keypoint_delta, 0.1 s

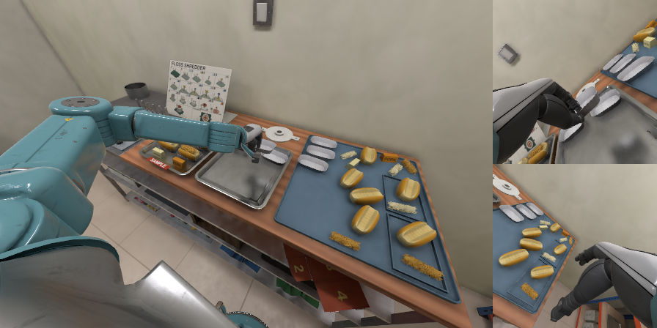R 460 222 97, 0 100 0, 52 0 85, 96, tips 15 -12 123, 21 106 124, 4 106 125. L 34 371 469, 17 93 32, -44 36 -82, 0, tips 15 -40 125, 21 -54 125, 4 -54 125. Base. Head 32 44. Camera 493, 0 69 72, 100 0 0

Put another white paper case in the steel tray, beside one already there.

R500500500501500500501501500 L453514521499501499501497507t501496499i500503499m500501499 E499500
